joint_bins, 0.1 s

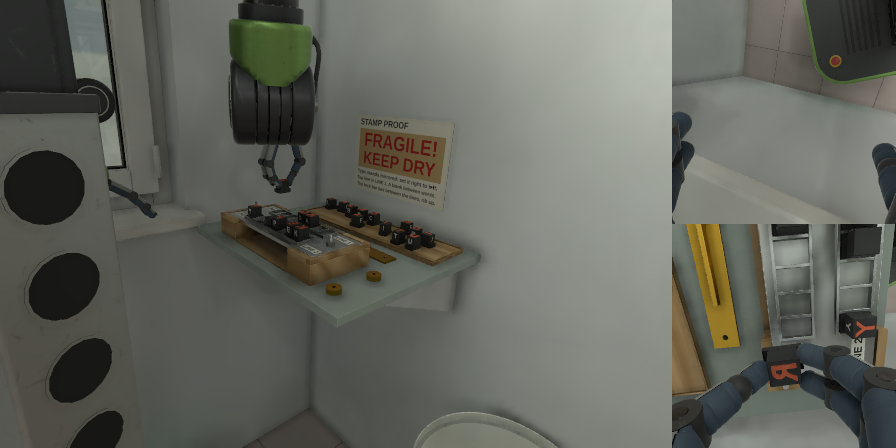R joints -38 0 105 -33 -86 -121, 437 -13 127, -3 2 -100, -91 42 4, 19, tips 0 -18 146, 12 18 147, -12 18 147. L joints -22 -49 126 0 -97 2, 154 193 52, 32 -11 -94, -88 32 -34, 126, tips 0 75 145, 12 -74 147, -12 -74 147. Torso joints 791. Base. Camera -312 -472 309, 87 37 -31, 41 -91 4

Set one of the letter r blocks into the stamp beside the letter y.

121 120 135 128 123 134 8 128 128 128 128 128 128 128 128 128 128 128 128 128 128 128 255 128 128 128 128 128 128 128 128 128 128 128 128 128
